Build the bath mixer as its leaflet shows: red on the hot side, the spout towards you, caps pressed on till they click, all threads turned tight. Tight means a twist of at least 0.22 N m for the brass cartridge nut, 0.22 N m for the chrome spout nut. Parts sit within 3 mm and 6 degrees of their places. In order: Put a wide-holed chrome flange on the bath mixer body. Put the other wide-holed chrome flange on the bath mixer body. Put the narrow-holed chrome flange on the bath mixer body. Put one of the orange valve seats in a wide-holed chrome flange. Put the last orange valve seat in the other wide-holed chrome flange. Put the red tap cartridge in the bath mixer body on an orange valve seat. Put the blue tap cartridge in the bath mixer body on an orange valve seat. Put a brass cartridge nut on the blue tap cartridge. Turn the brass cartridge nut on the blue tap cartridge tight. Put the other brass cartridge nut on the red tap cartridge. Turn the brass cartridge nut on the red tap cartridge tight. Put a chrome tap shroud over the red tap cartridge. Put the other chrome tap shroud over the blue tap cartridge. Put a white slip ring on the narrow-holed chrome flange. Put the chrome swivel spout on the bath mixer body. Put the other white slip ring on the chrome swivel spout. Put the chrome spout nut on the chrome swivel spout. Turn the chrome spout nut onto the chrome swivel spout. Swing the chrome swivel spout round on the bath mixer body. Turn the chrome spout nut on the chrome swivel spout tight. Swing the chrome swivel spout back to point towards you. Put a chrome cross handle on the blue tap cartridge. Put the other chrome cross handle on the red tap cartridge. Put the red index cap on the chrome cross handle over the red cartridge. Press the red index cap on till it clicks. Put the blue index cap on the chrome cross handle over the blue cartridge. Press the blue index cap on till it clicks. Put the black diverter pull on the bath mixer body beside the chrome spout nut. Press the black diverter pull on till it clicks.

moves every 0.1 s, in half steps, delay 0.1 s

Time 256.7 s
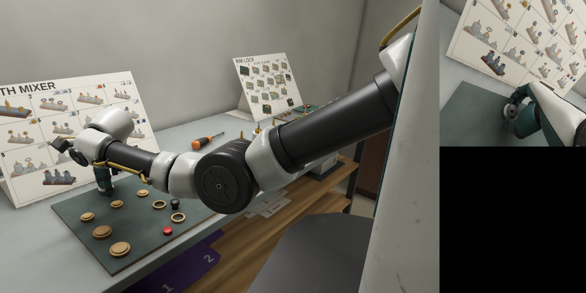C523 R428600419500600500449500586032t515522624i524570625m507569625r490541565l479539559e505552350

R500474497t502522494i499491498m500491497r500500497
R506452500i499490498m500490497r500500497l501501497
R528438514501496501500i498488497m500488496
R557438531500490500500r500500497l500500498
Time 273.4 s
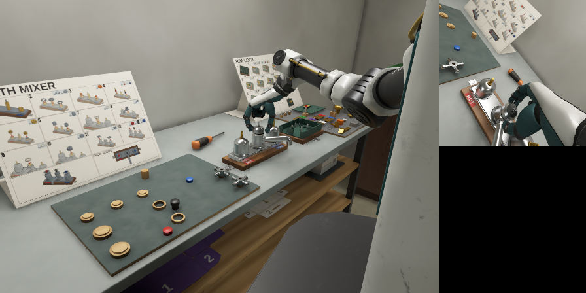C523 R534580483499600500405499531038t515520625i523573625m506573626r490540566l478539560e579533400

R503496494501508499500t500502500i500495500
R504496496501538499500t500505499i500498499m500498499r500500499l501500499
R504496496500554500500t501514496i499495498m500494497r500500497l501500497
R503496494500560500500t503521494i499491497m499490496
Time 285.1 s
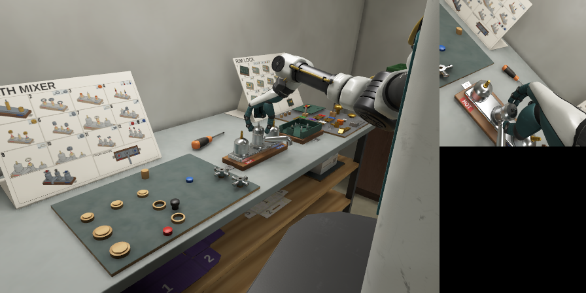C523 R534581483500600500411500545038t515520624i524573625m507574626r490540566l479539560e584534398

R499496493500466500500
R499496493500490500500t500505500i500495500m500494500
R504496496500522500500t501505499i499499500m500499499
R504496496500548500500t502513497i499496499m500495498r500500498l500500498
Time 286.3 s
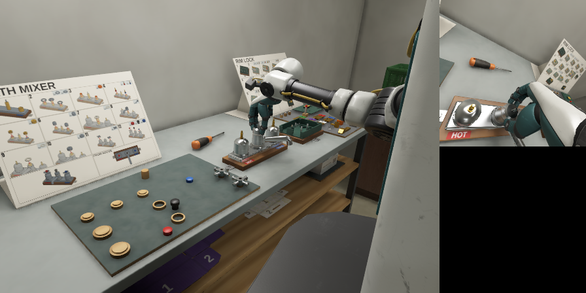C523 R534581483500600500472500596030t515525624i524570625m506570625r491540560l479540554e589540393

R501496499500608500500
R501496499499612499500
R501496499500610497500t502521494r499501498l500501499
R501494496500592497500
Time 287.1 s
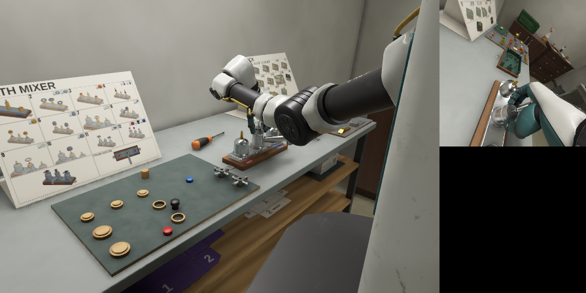C523 R533581483499600500586501550030t514524624i524569625m506569625r490543556l478541551e543541394

hold
R503494494
hold
hold
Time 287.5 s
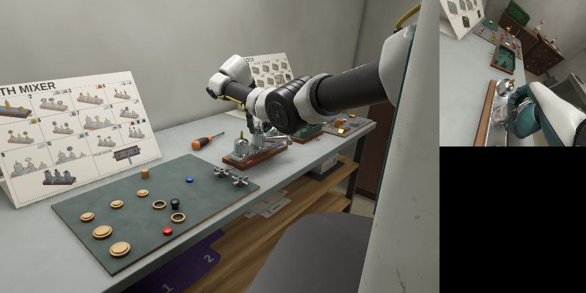C523 R533581483500600500591500543030t514524624i524569625m506569625r490543556l478542551e538536395

hold
hold
hold
R503492494
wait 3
Rt501515496i499493498m500493497
R503494494500494500500t500505499i500498499m500498499
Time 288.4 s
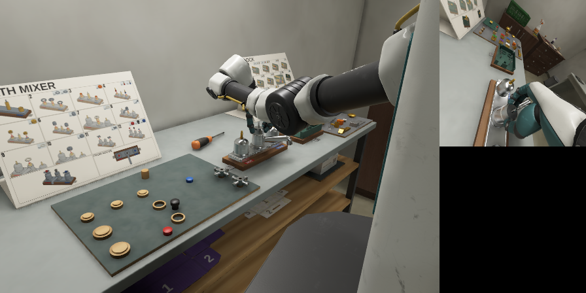C523 R533581483500600500590500543030t514524624i524569625m506569625r490543556l478542551e538536395

R504494496500474500500t500499500i500501500m500501500
R504494496500454500500t500497500i500503500m500503500
R504494496500442500500t499497500i500503500m500504500
R501496496500432500500
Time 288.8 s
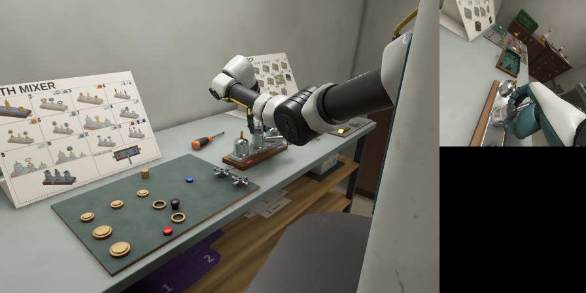C523 R534580483500600500582500558034t515521625i524571625m506570625r490543556l478542551e545543393

R501498499500412500500
R500498497501398501500r500499502l500499502
R499494496501390501500r500498506l501497503
R499494496499392501500t501500500l501498505
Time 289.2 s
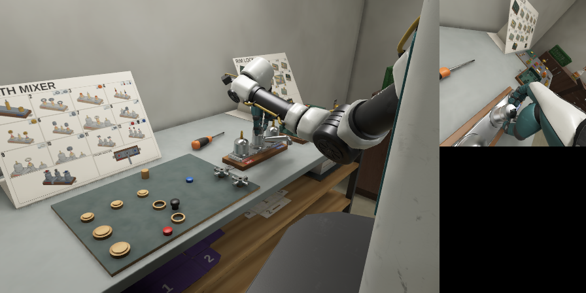C523 R534581483501600500533500594038t514520624i524573625m506573625r490543556l478541551e567550391

R499494496499398501500r500499503
R499496496500406503500r500500502
R499494499500416503500r500500502l500500502
R500494500500424503500
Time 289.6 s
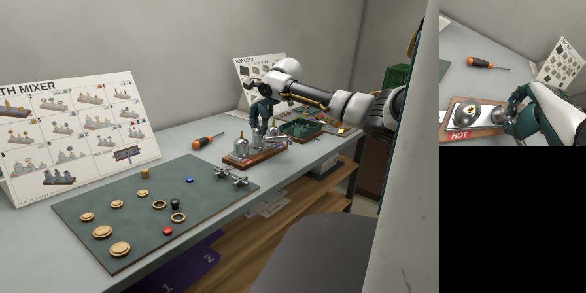C523 R534581483501600500460500592039t515519624i524574625m506573625r490541561l479539556e589540394

R501494499500428503500m501500500r500500502
R501496499500432500500r500499501l500500501
R501496499500436500500r500499501
R499496496500440500500r500499501
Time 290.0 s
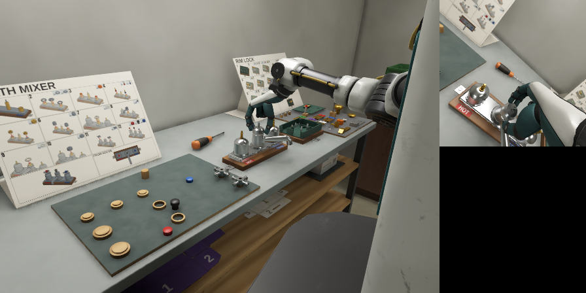C523 R534580483500600500419500559039t515520624i524574625m506574625r490541564l478539558e588534397

R500496494501446501500t500505500i500496500m500495500r500500502l501500502
R499496493501466501500i500501500
R500496494500494500500t500505500i500501500m500495500
R504496496500526497500t500504499i500498500m500498499
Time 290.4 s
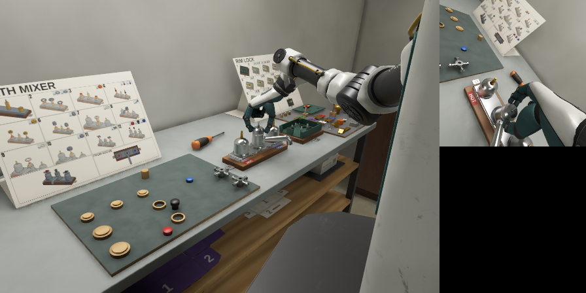C523 R534580483499600500404499527034t515522625i524572625m506571626r490540566l479539560e576532401

R504496496501550499500t501512497i499493499m500495498r500500498l500500498
R503496494500558500500t502520494i499490498m499491496r500500497
R500496494500562500500t502520495i499490498m499488496l501500497
R499494496500568500500i499489498m499487496r500500497l501500497
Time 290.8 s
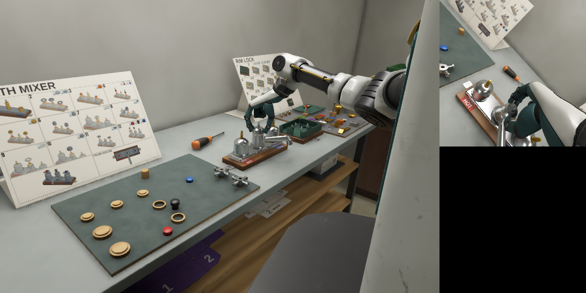C523 R534581483500600500415500552031t515525624i524572625m507571625r490541564l479539558e586534398

R499494496501572501500r500500497
R500494497501576501500t503519495l500500498
R501494496500584500500m500489496r500500497l500500498
R500496497500594500500t503518495i498491498m500490497l500500498
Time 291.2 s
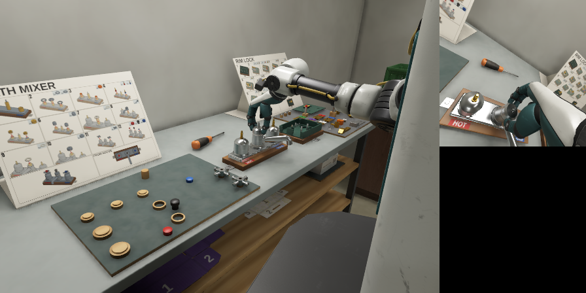C523 R534581483500600500451500587030t515525624i524571625m506570625r490540561l479539555e591538394

R500496497500604500500t502515496i498492498m500491497r500500497l500501498
R500494497501608499500t502518495i499491498m500490497l500501498
R501496499500612497500t501520494i499490497r499501498
R501496499499610499500t501517495i499492498m499492497l500501499
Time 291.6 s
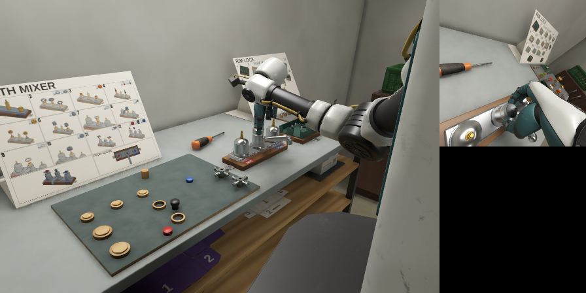C523 R534581483499600500522500598031t516524624i524571625m507569625r491540558l479540553e572549391

R500494497499590499500t501520494i499492498m499491497l500501499
R501494496500572497500t502522494i499492498r500501499
R503494497501562499500t502518496i499493499m500492498l500501499
R503494497501550499500t501511498i499496500m500496499
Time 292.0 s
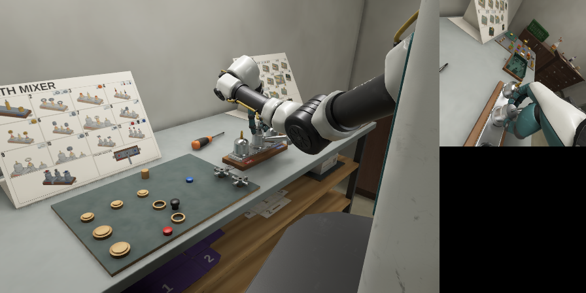C523 R534581483499600499578501562030t515524624i524570625m506569625r490541557l478541552e547544393

R501494496501526499500t500502500i500499500m500499500l500500501
R503496497500498500500t500499500i500502500m500502500r500499501l500499501
R504496496500468500500t501498500i500503500m500503500
R504496496500448500500
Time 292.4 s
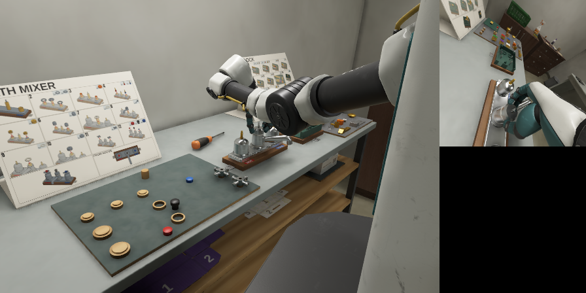C523 R534581483500600500589500545033t514522625i524570625m506570626r490542557l478541552e539537395

R503496494500440500500i500500499
R500496497500426500500
R500496497501408501500i500499500
R500496497501394501500t499500499
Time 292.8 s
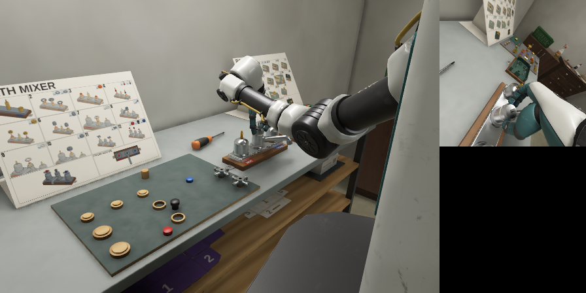C523 R534581483500600500562500579037t516520624i524572625m506573626r490541557l478541552e555548392

R501494496500388500500
R499494496499392501500r500500501
R499494496499400501500
R499496496500408503500
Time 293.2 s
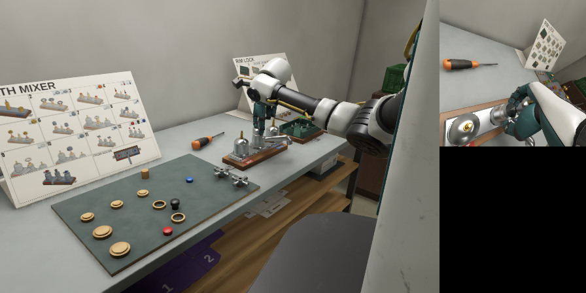C523 R534581483501600500489500599037t515521624i524573625m506573626r490541557l478541552e582545392

R499494499500418503500
R500494497500426503500i500498499m500500499
R500496497500430503500
R501496499500434500500
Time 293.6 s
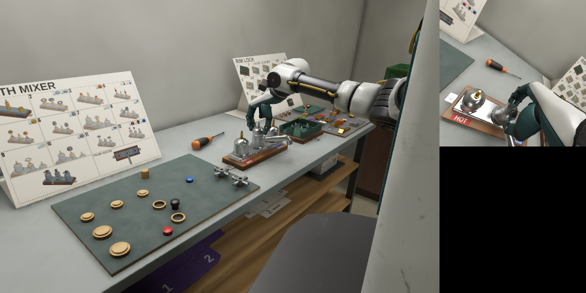C523 R534581483501600500433501574037t515520624i524573625m506573626r490541558l478541552e591535395

R500496497500438500500t500500501
R500494497500440500500i500498500
R500496494501450501500t500504501i500501501m500496501r500500508l501498508
R499496493501472501500t500505500
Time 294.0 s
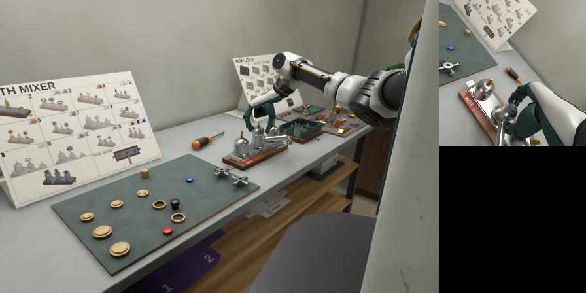C523 R534581483500600500407500537038t515520624i524573625m506573625r490541558l478541552e580533400

R503496494501504499500t500505500i500502500m500496500r500500506l501499506
R504496496500534497500t500504499i500498500m500499499
R504496496500554500500t501512497i499493499m500495498r500500498l500501498
R503494494500560500500t503519495i499490498m500491496r500500497l501500497
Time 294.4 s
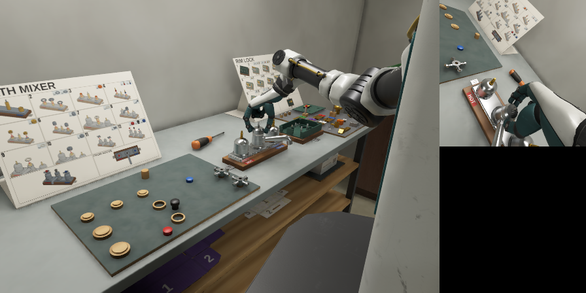C523 R534581483501600500407501536034t514524625i524573625m506571626r490540566l479539560e580533400

R500494494500564500500t503519494i499489497m500489496l501500497
R499494496501568501500t503519495i499488497m500488496r500500497l501501497
R499494496501570501500r500500497l500500497
R499494496500578500500t504519495i498489498l500500498
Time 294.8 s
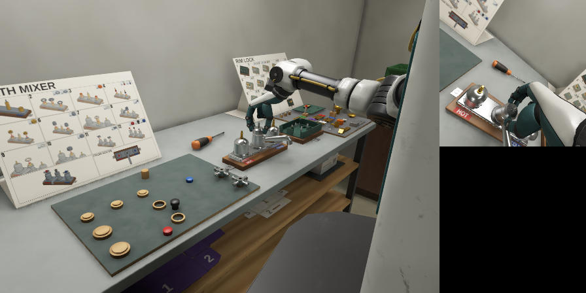C523 R534581483500600500433500574030t514526624i524571625m506570625r490540562l479539556e591535396

R500494497500588500500r500500497l500500498
R500494497501598499500
R500494497501606499500
R500494497500610500500r500501498l500501498
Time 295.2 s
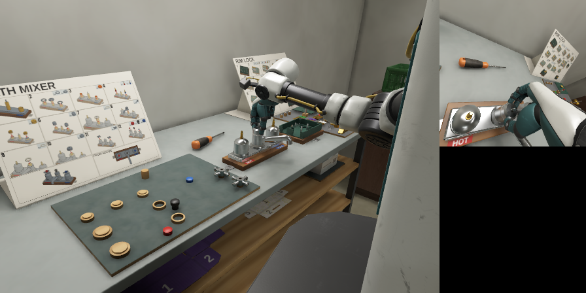C523 R534581483500600500489500599030t515526624i524571625m507570625r490540559l479540553e583545392

R501494499500614500500
R501494499500604497500
R500494497500584497500t503521494i499491498m499492497r499501499l500501499
R500494497500568497500
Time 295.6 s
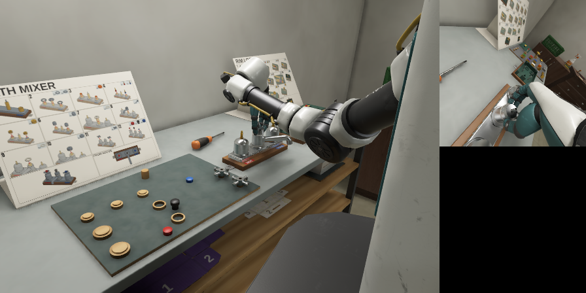C523 R534581483499600500562501578030t515524624i524570625m507568625r491541557l479541552e555548392

R503494497499562499500
R501492496499546499500t504522494r500501499
R501492496500522497500
hold
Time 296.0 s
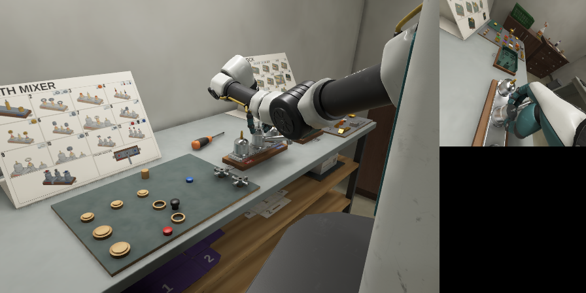C523 R533581483499600500589501545030t514524624i524570625m506568625r490542556l478541551e539537395

hold
Rt503516496i499494498m500494498
R503494497500494500500t501505499i500498499m500498499
R503494497500474500500t500499500i500501500m500501500
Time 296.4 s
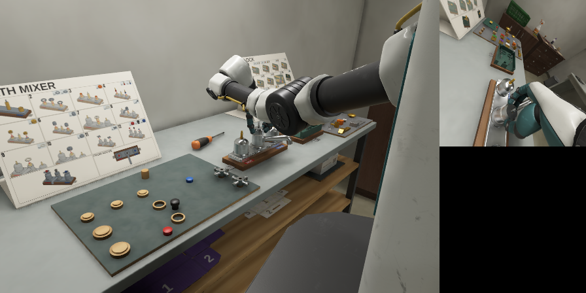C523 R533581483500600501590500543030t514524624i524570625m506569625r490543556l478541551e538536395

R503494497500454500500t500497500i500503500m500504500
R503496494499442499500t500498500i500504500
R503496494497432500500i500502500
R501496496499412501500
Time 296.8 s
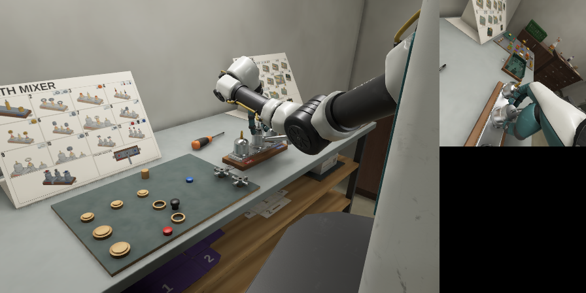C523 R534581483500600500571500570038t514520624i524573625m506572625r490543556l478541551e548545393

R500494497500394500500t499500500
R499494496500386500500
R499494496500390500500r500500501l500500501
R499496496500396500500t501500500r500500503l500500503
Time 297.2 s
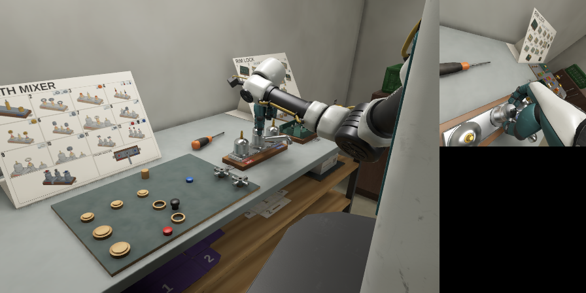C523 R534581483500600500505500600038t514520624i524573625m506573625r490543556l478541551e574549391

R499494496499404501500r500499503l500499503
R499494496500414503500
R500494497500422503500r500500502l500500502
R501496499500426500500r500500502l500500502
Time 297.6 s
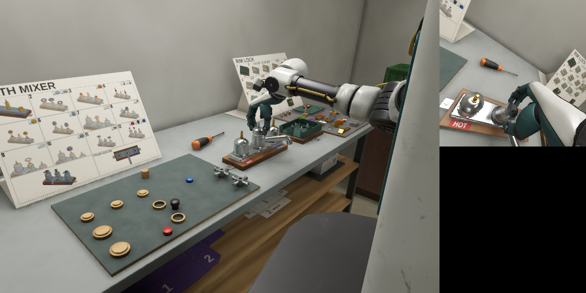C523 R534581483500600500442500581038t515520624i524574625m506573625r490542559l478541554e591537394

R501494499500432500500
R500494497499438501500m501500500r500499501
R500494497501440501500r500499501
R499496496501444501500t500505500i499500500m500496500r500499505l501498504
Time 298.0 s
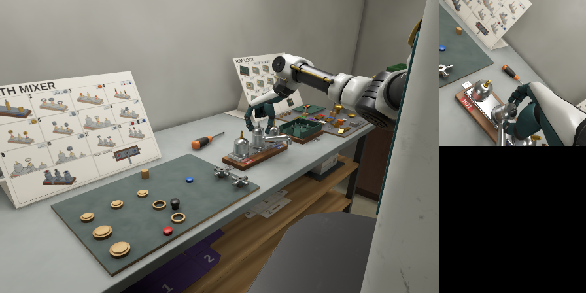C523 R534581483500600500411500545039t515520624i524574625m506573625r490541561l478541556e585534398

R499496493500466500500i500501500
R499496493500492500500t500505500i500501500m500501500l501499503
R504496496501524499500t501504499i500498500m500499500
R504496496501548499500t502512497i499494499m500495498r500500498l500501498
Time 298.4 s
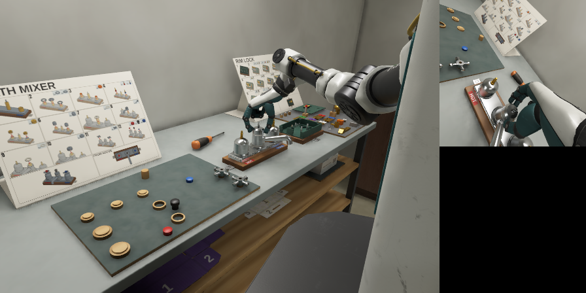C523 R534581483500600500404500529036t514523625i524574625m506572625r490540566l479539559e575532401

R503496494500558500500t502519494i499490498m500490497r500500497l501500497
R500496494500564500500t502516496m500491497l501500497
R499494496500568500500t502516496i499491498m500490497r500500497l501501497
R499494496501572501500t502517495i499490498r500500497l501500498
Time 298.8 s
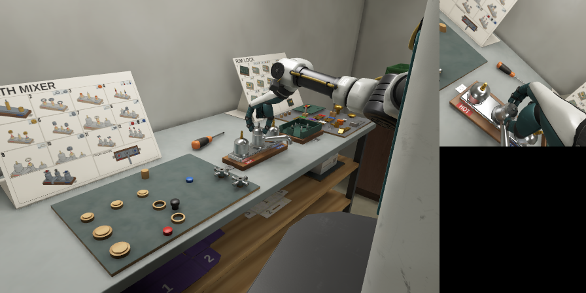C523 R534581483501600500425501567030t514527624i524572625m506572625r490540563l479539557e589534397

R499494496501576501500l500500498
R500494497500580500500i499491498r500500497l500500498
R500494497500586500500
R500494497500584500500t504517496r500501497l500501498
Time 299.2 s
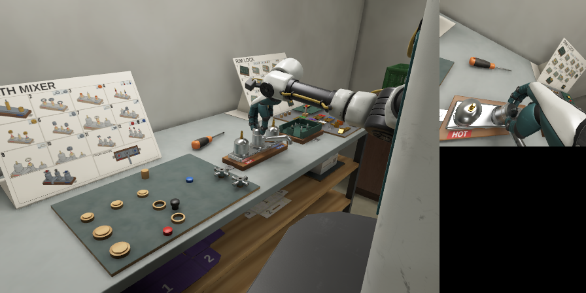C523 R534581483500600500472500596030t513526624i525571625m507571625r490540560l479540554e589540393

R501494499500556500500
R501494499501522499500t507517496m499490497l500501498
Rt509518495r499501498
hold
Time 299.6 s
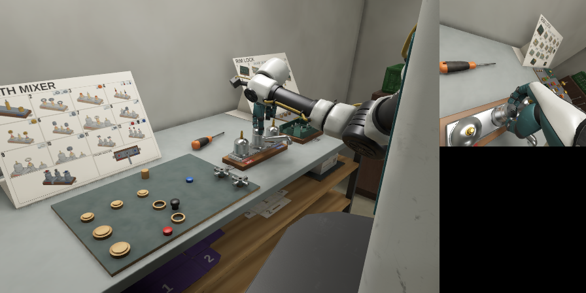C523 R534581483500600500504500600029t511526624i525571625m506570625r490541557l478541552e578547392

hold
R500494497
R499494499
R497494500
Rt509519494i497492498m500492497r500501500l500501500
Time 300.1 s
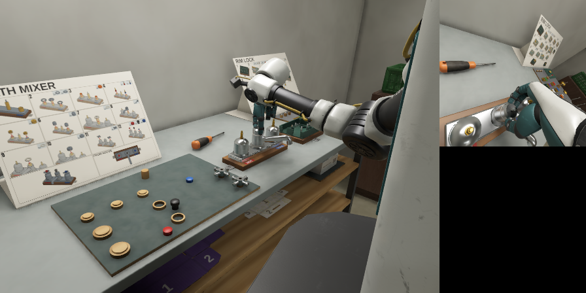C523 R534581483500600500504500600029t512526624i525571625m506570625r490542556l478541551e578548392

hold
hold
R497494500500506500500t510532488i498485497m499486495
R496494499500510500500t512547475i498477492m499478490
R496494499501520501500t512549473i498476492m499478489
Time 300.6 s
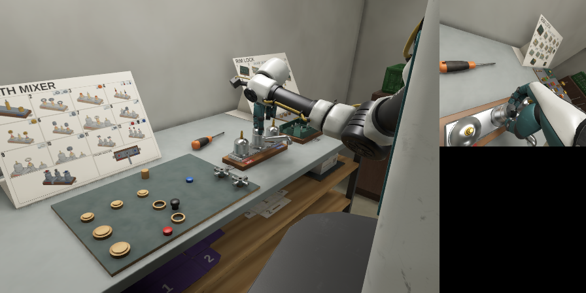C523 R534581483500600500505500600029t512525624i523570625m506569624r490542556l478542551e577548392

R496494499501528501500t513551472i497474491m500475489
R496494499500532500500t514550472
R494494500500532500500t515546476i496476492m499478491
R493496499500532500500t515542480i496480493m495479491
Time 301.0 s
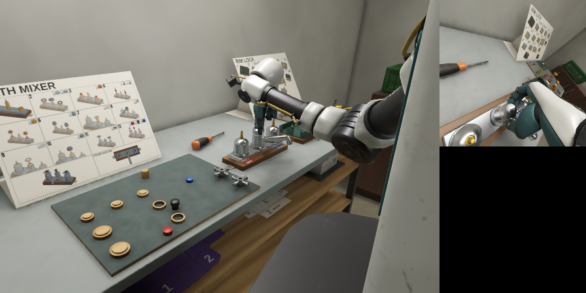C523 R534581483500600500522500597027t510526624i525569625m511569625r490543556l478542551e571549391

R493496499501532501500t517536485i496485495m495482493r500501499
R493494499501532501500t518530489i496487497m498486495
R496494499500530500500t518527491i496489497m499489496
R494496500500520500500t518525492i497490497m499490496
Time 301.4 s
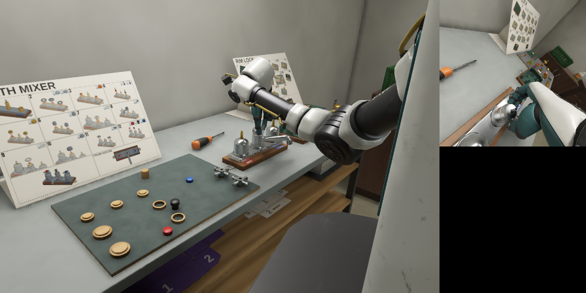C523 R534581483500600500543500590027t509526624i525569625m506568625r490543556l478542551e562550391

R494496500t517523493i497490497m499491497
Rt517525492
Rt518528491i497488497m500489496
Rt519533487i497485496m500487495
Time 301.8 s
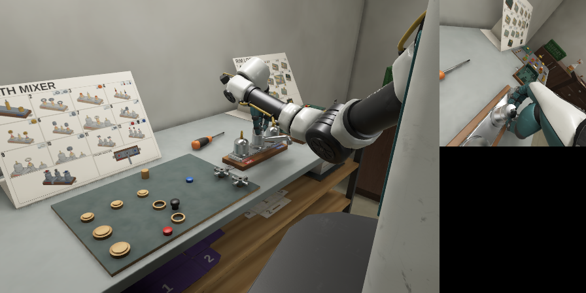C523 R534581483501600500550500586028t510526624i524569625m505568625r490543556l478542551e559549391

Rt519536485i497484495m500486494
Ri497483495
Rt519535486m500486495
hold
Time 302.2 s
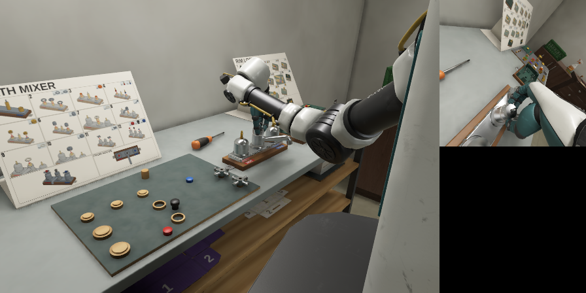C523 R534581483501600500550500586027t511526624i524570625m505567624r490543556l478542551e559550391

R494496500501512501500
R494496500501522501500t519533486i497484495m500488495
R494496500501526501500t519532488i498485496
R493496501500524500500t518531488m500489496
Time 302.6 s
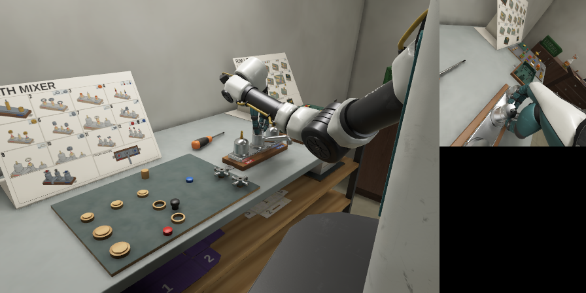C523 R534581483500600500558500582028t511526624i523570625m505567625r490543556l478542551e557549391

R494496500500516500500
Rt518530489i497486496m500490496
R496496501t518529490
Rt517528490
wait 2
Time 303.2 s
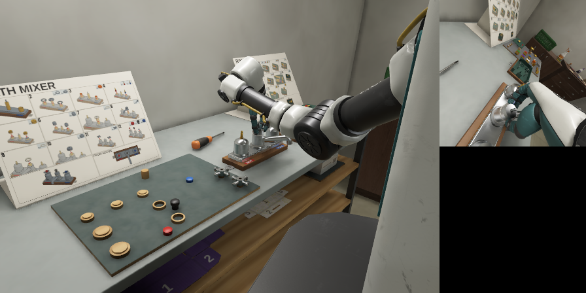C523 R534581483501600500564500577028t511525624i524569625m505567625r490543556l478542551e553548392

R496496501501514501500
R496496501501522501500t518529489
R496496501501526501500
R496494501501526501500
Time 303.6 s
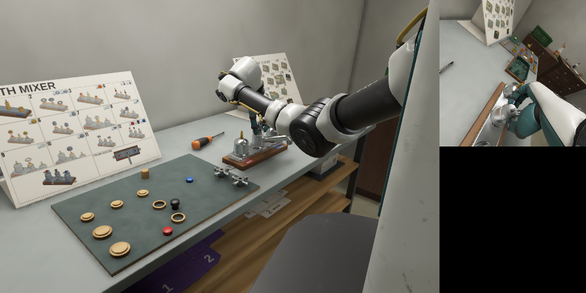C523 R534581483500600500570500571028t510526624i524569625m505567625r490543556l478542551e550547392

R496494501501518501500
hold
Rt520530489i496485496m500488496
hold
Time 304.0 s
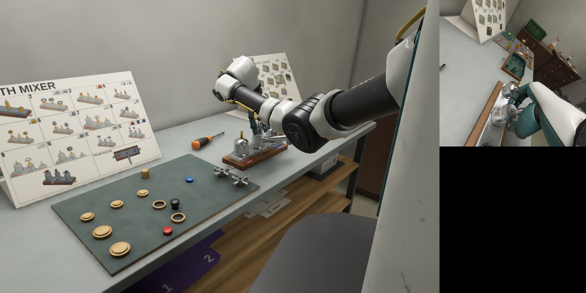C523 R534581483500600500576500565028t509526624i524569625m505568625r490543556l478542551e547545393

hold
Rt511516496i499492498m500494498
Rt499500500i501500500m500501500
Rt499498500i502502500m500503500
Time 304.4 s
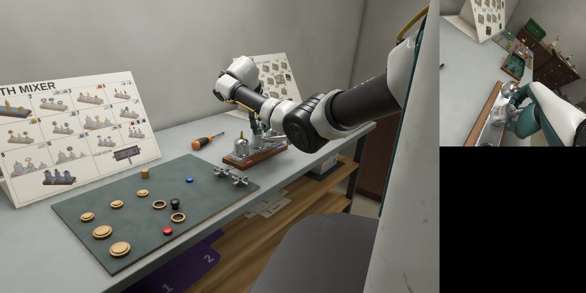C523 R534581483500600500577500564028t509525624i522570625m506567625r490543556l478542551e547545393

Rt500496500i502504500m500505500
R496496499500502500500t504493500i501506500m500507500r500499502l500499501
Rt506495500i500504500m500506500r500496504l501498505
Rt506498500i500499500m501505500r500499505l500499503
